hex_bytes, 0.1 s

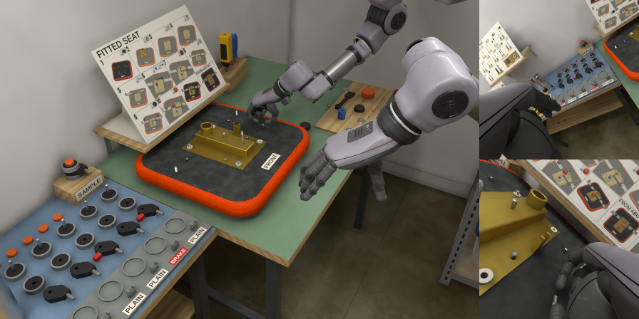R 49 827 1243, -2 100 4, -93 -3 36, 9, tips 16 29 108, 22 64 110, 5 43 74, -11 40 66, -27 37 59. L 155 494 542, -2 100 -8, 97 0 -25, 96, tips 15 12 123, 26 -105 124, 5 -106 125, -16 -106 122, -40 -102 103. Base. Camera 893, -2 62 79, 100 3 0

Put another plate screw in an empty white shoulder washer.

7F780E8017EF7CC765E73800800800800800800800800800800800800800800800800800800800800800000800800800800800800800800800800800800800800800800800800
